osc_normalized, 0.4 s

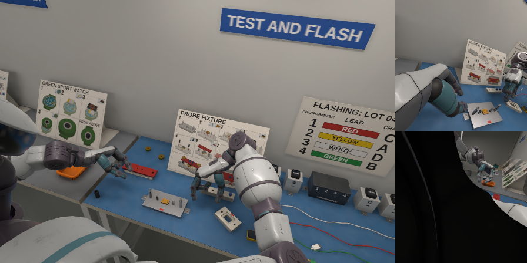R 620 -157 85, -40 -16 -90, -39 92 1, 45, tips 21 13 153, 21 103 154, 9 54 93. L 535 171 130, 13 -78 -61, -98 -17 0, 8, tips 21 -38 154, 23 -78 155, 9 -54 93. Camera 50 -398 858, 72 37 -59, 49 -87 4

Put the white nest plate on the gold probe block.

[0.051, -0.152, -0.005, 0.006, -0.005, 0.469, 0.23, 0.000, 0.000, 0.000, 0.000, 0.000, 0.000, 0.000, 0.000, 0.000, 0.000, 0.000, 0.000, 0.000, 0.000, 0.000, 0.88, 0.000, 0.000, 0.000, 0.000, 0.000, 0.000, 0.000, 0.000, 0.000]
